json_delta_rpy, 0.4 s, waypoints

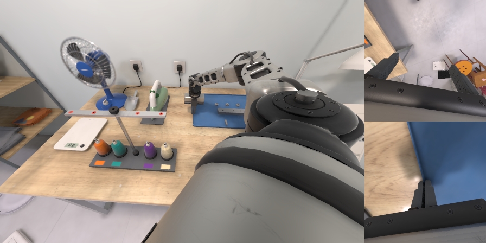R 408 -564 18, 0 0 -100, -81 -58 0, 3. L 400 366 396, 0 0 -100, 0 100 0, 110. Base. Head -51 45. Camera 91 -63 520, 44 -55 -71, -78 -63 0

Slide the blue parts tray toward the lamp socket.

{"right": {"position": {"x": -34.2, "y": -37.4, "z": 1.0}, "rotation": {"roll": -0.2, "pitch": 0.1, "yaw": -0.4}, "grip": 0.00}, "left": {"position": {"x": -0.3, "y": 0.1, "z": 0.1}}}
